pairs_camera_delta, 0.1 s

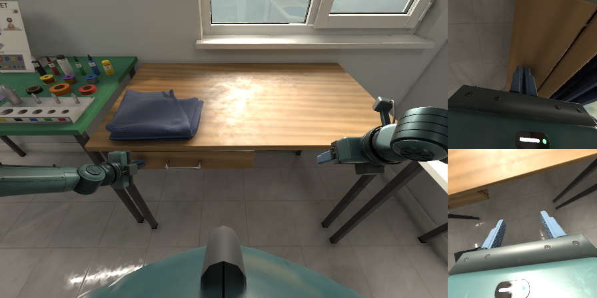R 282 26 477, 0 22 97, 100 0 0, 73. L -296 50 696, 25 -13 96, -1 -99 -13, 4. Base. Head 0 46. Camera 1228, 0 -70 -72

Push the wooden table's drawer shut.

R: position x=+0 y=+0 z=+0 | L: position x=+0 y=-3 z=+3 rotation rx=+0.0 ry=+0.0 rz=+0.0 grip=+3 | base forward=+0 left=+0 turn_left=+0.0
